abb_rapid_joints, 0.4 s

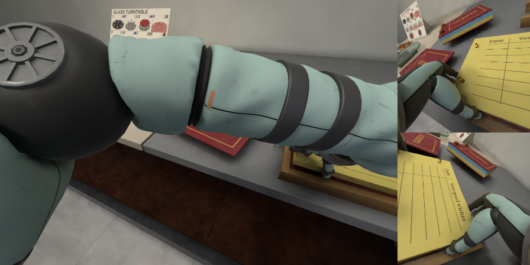R joints 78 91 -41 80 143 -82 12, 615 -383 38, -14 27 -95, 89 45 -1, 50, tips 8 -4 104, 12 79 106, 5 37 54. L joints 143 14 -94 77 111 -96 158, 560 -177 38, 13 -28 -95, -88 -47 1, 48, tips 11 2 105, 11 -81 105, 6 -38 53. Torso joints 72. Base. Head 6 16. Camera 294 7 314, 77 10 -62, 10 -99 -4
T_ROB_R: MoveAbsJ [77.6,91.0,-41.0,79.9,143.0,-82.4,11.9], vmax, fine, tool0;
T_ROB_R: g_MoveTo 49.8;
T_ROB_R: Set_thumb [8.2,-4.1,104.1];
T_ROB_R: Set_index [11.7,79.2,105.6];
T_ROB_R: Set_middle [5.4,37.3,53.7];
T_ROB_L: MoveAbsJ [143.2,14.3,-94.1,77.2,111.2,-95.7,158.0], vmax, fine, tool0;
T_ROB_L: g_MoveTo 48.4;
T_ROB_L: Set_thumb [11.1,1.6,104.6];
T_ROB_L: Set_index [10.7,-80.8,105.4];
T_ROB_L: Set_middle [5.6,-37.8,52.7];
Set_torso [72.1];
Set_base [0.0,0.0,0.0];
Set_head [6.1,16.1];

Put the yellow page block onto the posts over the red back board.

T_ROB_R: MoveAbsJ [78.3,89.9,-41.1,77.0,143.6,-84.5,11.1], vmax, fine, tool0;
T_ROB_R: g_MoveTo 50.4;
T_ROB_R: Set_thumb [7.8,-4.7,104.1];
T_ROB_R: Set_index [11.8,80.8,105.8];
T_ROB_L: MoveAbsJ [143.4,16.3,-94.4,80.6,111.2,-95.5,159.3], vmax, fine, tool0;
T_ROB_L: g_MoveTo 49.3;
T_ROB_L: Set_thumb [11.3,2.9,104.7];
T_ROB_L: Set_index [10.2,-81.5,105.6];
T_ROB_L: Set_middle [5.6,-37.3,52.9];
Set_head [6.2,16.2];
